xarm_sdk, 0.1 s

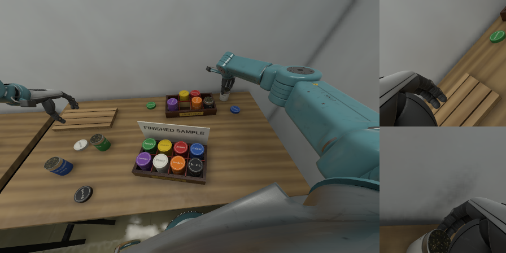R 663 -445 67, 0 0 -100, 50 -86 0, 48, tips 15 14 125, 21 77 125, 4 78 125. L 658 316 143, 0 0 -100, -92 38 0, 65, tips 15 -7 125, 22 -87 125, 4 -86 125. Base. Head -20 51. Camera 139 -26 516, 58 -21 -78, -35 -94 0
right.set_servo_cartesian([662.5, -444.9, 67.0, 179.9, 0.2, 30.3])
right.set_gripper_position(429)
right.move_thumb(15.3, 14.1, 124.7)
right.move_index(20.9, 77.3, 125.4)
right.move_middle(4.3, 77.9, 125.3)
left.set_servo_cartesian([657.5, 315.8, 143.2, 180.0, -0.2, -112.4])
left.set_gripper_position(571)
left.move_thumb(15.3, -6.8, 124.6)
left.move_index(21.6, -86.7, 125.5)
left.move_middle(4.2, -86.0, 125.3)
base.move(0.0, 0.0, 0.0)
head.move(-20.2, 51.5)

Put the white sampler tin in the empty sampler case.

right.set_servo_cartesian([662.5, -444.9, 82.0, 179.9, 0.1, 30.3])
right.set_gripper_position(252)
right.move_thumb(16.3, 31.1, 121.7)
right.move_index(20.9, 66.3, 123.4)
right.move_middle(4.3, 72.9, 124.3)
left.set_servo_cartesian([657.3, 315.5, 143.4, 180.0, -0.2, -112.4])
left.set_gripper_position(573)
left.move_thumb(15.3, -6.9, 124.6)
left.move_middle(4.3, -86.1, 125.3)
base.move(0.0, -0.2, 0.0)
